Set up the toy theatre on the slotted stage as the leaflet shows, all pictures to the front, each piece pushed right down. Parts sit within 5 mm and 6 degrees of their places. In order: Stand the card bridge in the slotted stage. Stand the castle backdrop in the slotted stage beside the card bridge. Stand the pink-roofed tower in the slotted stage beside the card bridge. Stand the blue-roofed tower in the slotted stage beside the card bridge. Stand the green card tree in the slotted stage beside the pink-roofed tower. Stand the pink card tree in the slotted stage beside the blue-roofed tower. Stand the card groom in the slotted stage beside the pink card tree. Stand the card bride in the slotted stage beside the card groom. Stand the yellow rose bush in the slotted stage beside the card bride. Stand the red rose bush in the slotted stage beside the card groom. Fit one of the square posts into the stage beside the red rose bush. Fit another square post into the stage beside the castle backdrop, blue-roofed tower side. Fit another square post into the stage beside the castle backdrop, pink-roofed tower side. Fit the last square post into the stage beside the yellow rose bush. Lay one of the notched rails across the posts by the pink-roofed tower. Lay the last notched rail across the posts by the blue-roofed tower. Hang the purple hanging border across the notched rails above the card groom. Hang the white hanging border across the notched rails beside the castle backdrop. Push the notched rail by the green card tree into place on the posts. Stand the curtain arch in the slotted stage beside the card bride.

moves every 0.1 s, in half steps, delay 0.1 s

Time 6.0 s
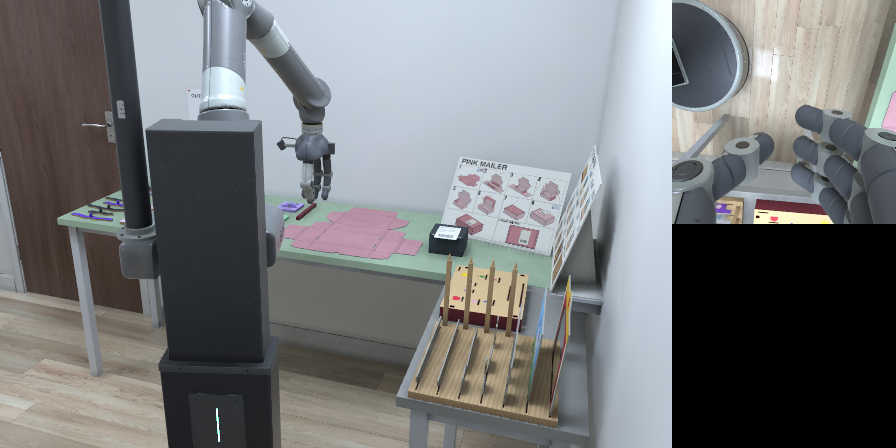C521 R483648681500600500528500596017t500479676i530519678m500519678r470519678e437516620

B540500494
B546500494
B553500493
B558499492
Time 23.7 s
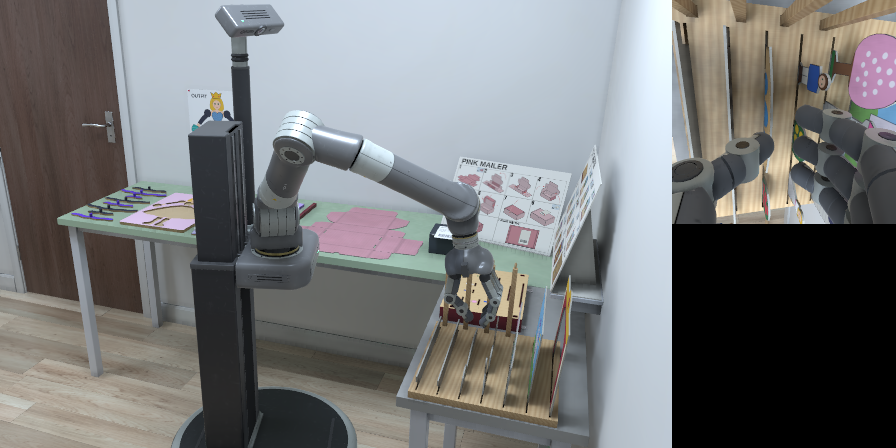C521 R584693581520598493592479468017t500479676i530519678m500519678r470519678e477593591

Re484544456
Re486548457
Re487552459
Re489554462
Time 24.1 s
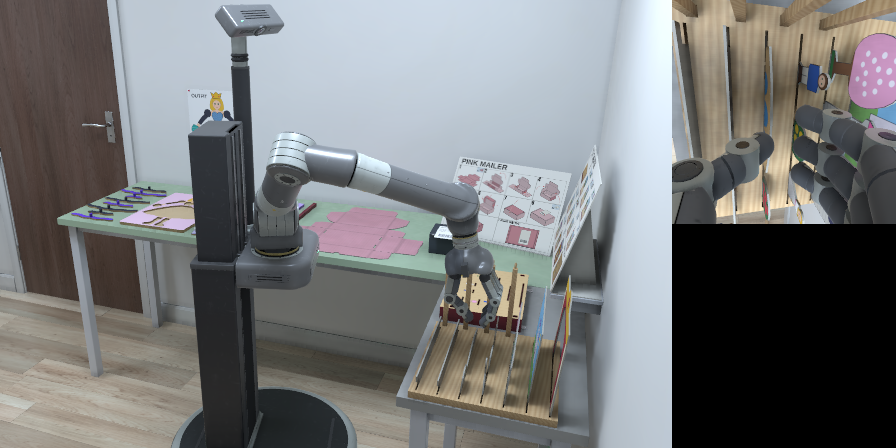C521 R584693581520598493592478468017t500479676i530519678m500519678r470519678e473603581

Re493554465
Re496556465
Re497560467
Re499562470
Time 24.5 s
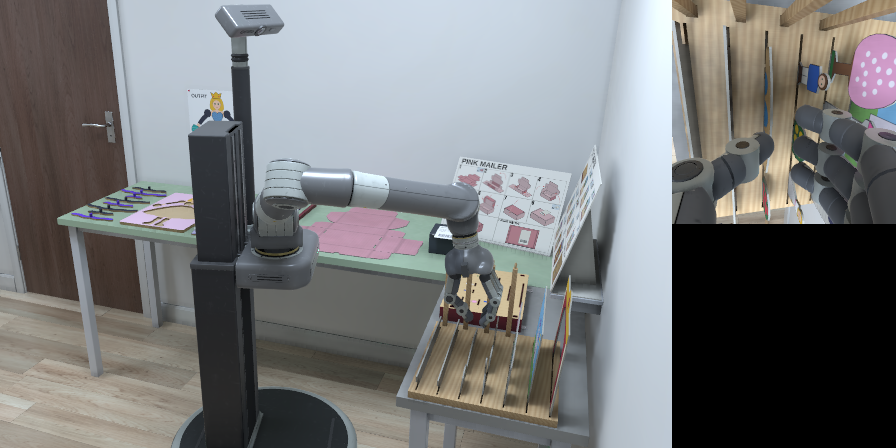C521 R584693581520598493592479468017t500479676i530519678m500519678r470519678e472616574

Re501562474
R501500502e503560477
Re507562480
Re509560483
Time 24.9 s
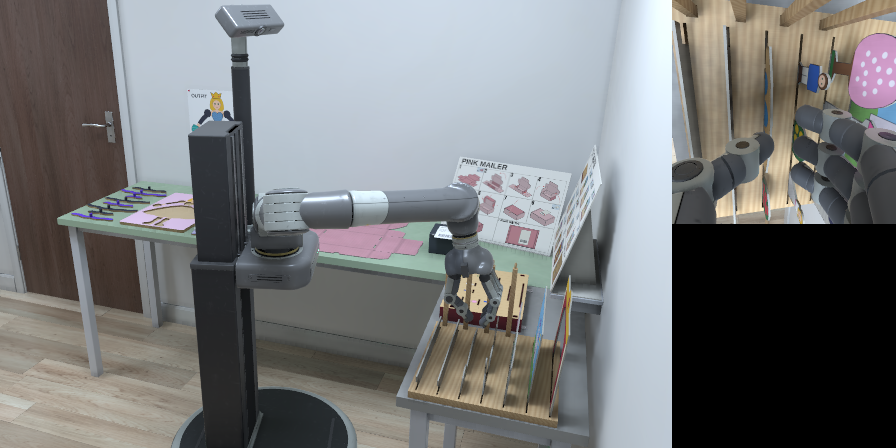C521 R584693581520598493592478468017t500479676i530519678m500519678r470519678e472630568

Re507546489
hold
hold
hold
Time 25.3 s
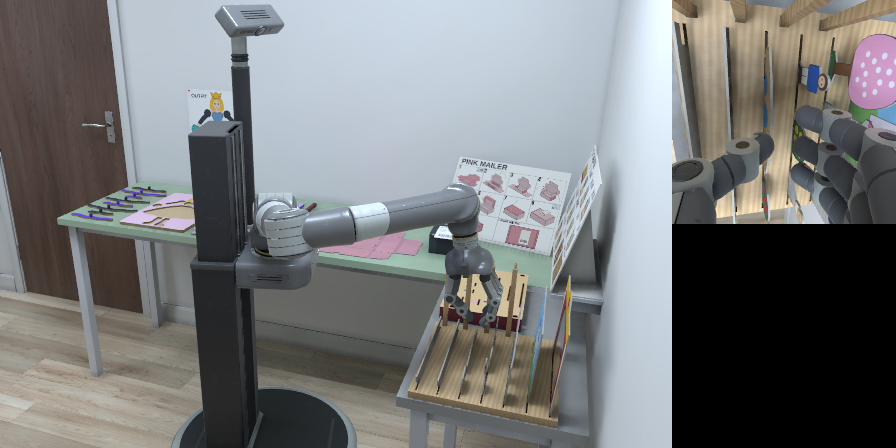C521 R584693581520598493592479468017t500479676i530519678m500519678r470519678e473636567

R500506500502500503500
R500514500503502510500
R500528500503502510500
R500538500e512520497
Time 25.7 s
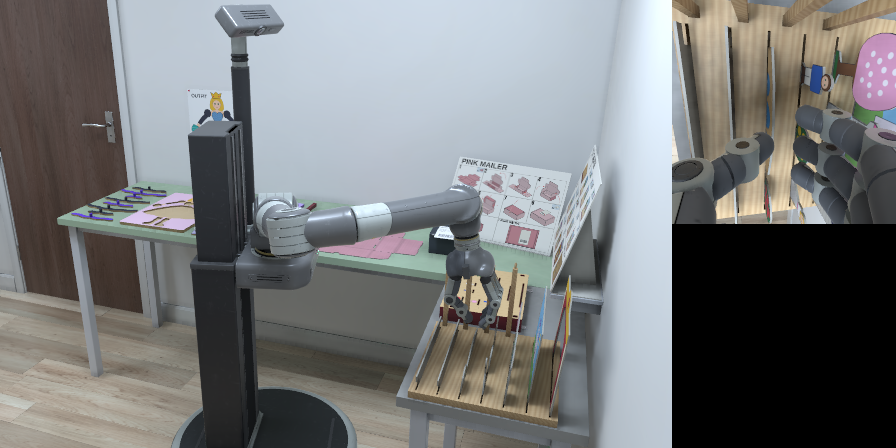C521 R584696581515599495593484466017t500479676i530519678m500519678r470519678e476636567

R500540500501500502500e504526495
R500534500e502520496
R500518500e501514497
R500504500e500502500
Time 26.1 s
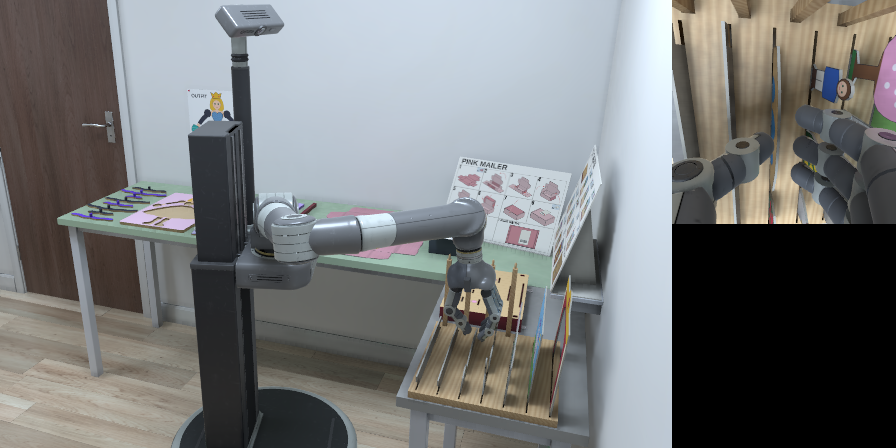C521 R584703581514599495593485466017t500479676i530519678m500519678r470519678e477641567

hold
hold
R500512500t500504500i500497500m500497500r500497500
R498526501499500498500t500505500i500496500m500496500r500496500
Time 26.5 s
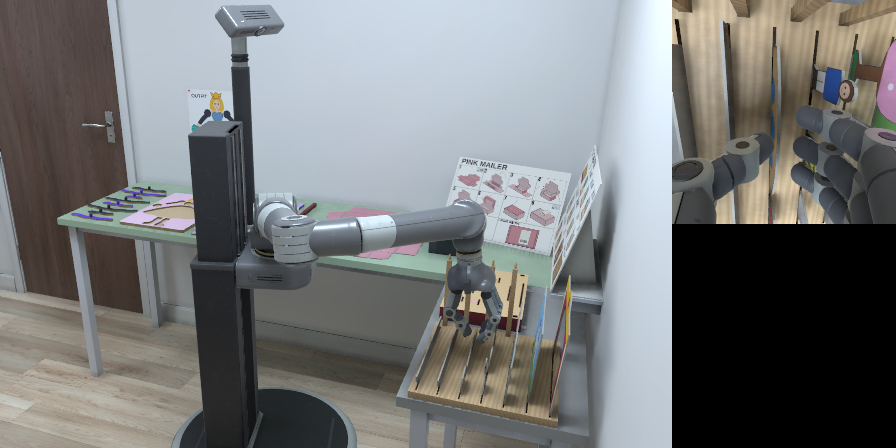C521 R584704581514599495593485466016t500479676i530518678m500518678r470518678e477641567

R498532501t500505500i500496500m500496500r500496500
R500526500t500505500i500496500m500496500r500496500
R500514500t500505500i500496500m500496500r500496500e498518497
Rt500505500i500496500m500496500r500496500e499510498
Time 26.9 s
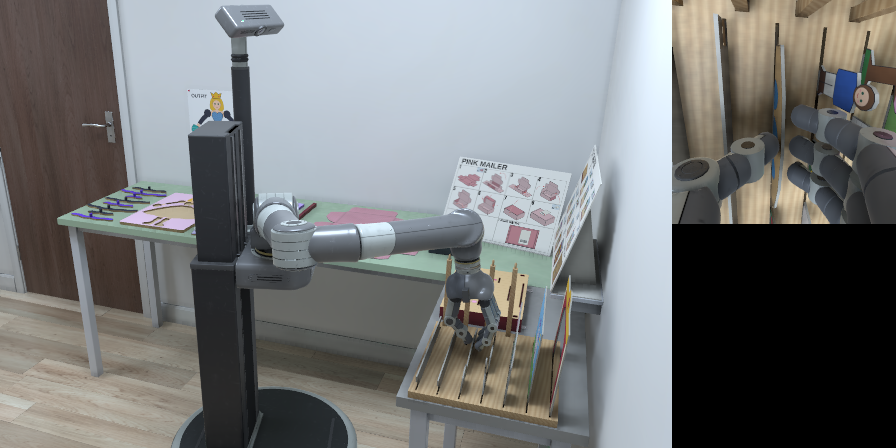C521 R584710581515599495593484466005t500485676i530513678m500513678r470513678e476644566

R500502500t500499500i500496500m500496500r500496500
Ri500496500m500496500r500496500
Rt500501499i500499500m500499500r500499500
R500500500t500509497i500498499m500498499r500498499
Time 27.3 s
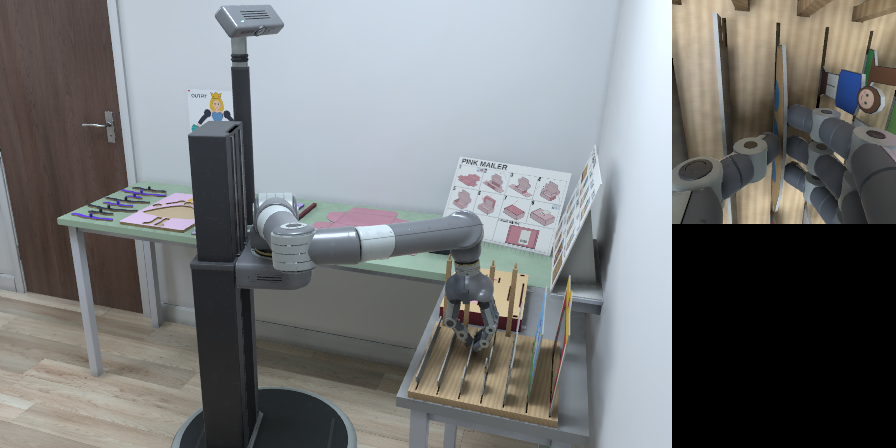C521 R584710581515599495593484466001t500486676i530509678m500509678r470509678e476645566

R500496500t500516493i500495497m500495497r500495497
R500480500t500521491i500491496m500491496r500491496
R500458500t500519491
R500432500m500491496r500491496e497460506
R500410500i500491496e502450511
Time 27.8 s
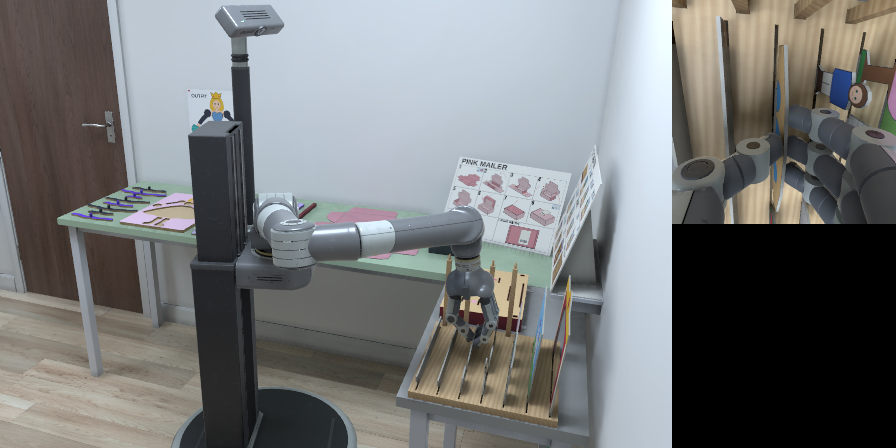C521 R583704581515599495593484467000t500488675i530509677m500509677r470509677e476639567

R500396500e501444513
R500394504500500500500e503442517
R503394505e506438522
R505394509e511436526
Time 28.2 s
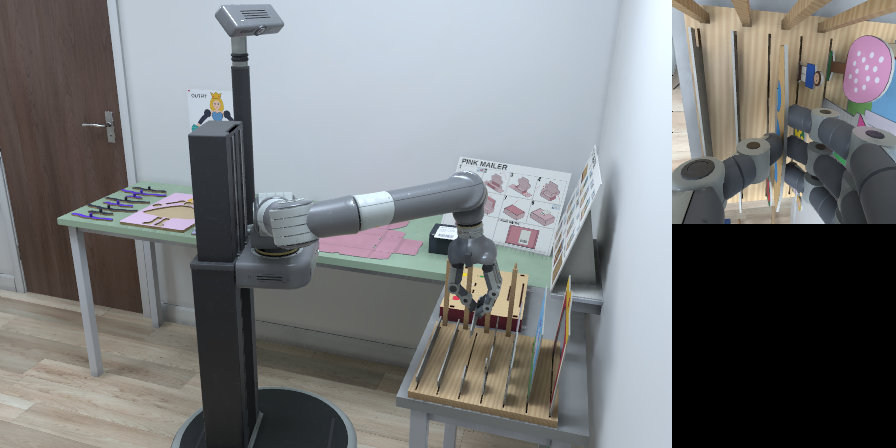C521 R584681581516599495593483467000t500488675i530509677m500509677r470509677e477626571

R507398517500500500500e513440527
R511406523499500498500e519446528
R517424534e523456528
R523442547498500497500e526468524
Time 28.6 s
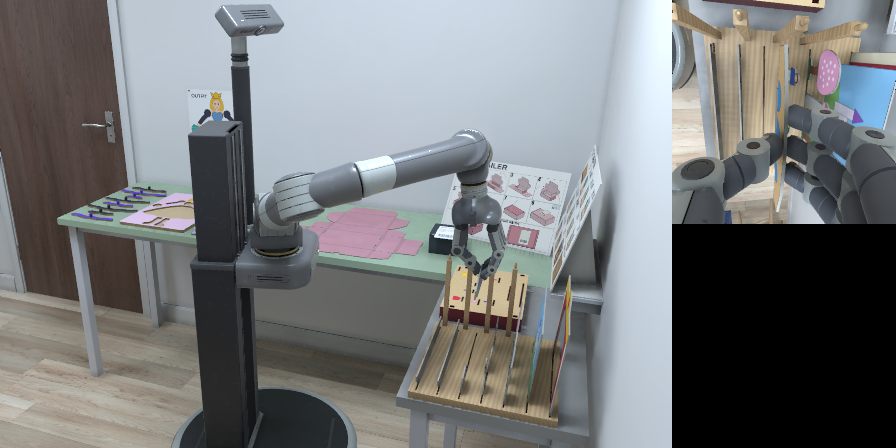C521 R586657587516598494593483467000t500488675i530509677m500509677r470509677e480614577

R535458568497500495500e535478524
R542472584496500493500e544486523
R547484593494500490500e544494520
R547494595494500485500e542502517
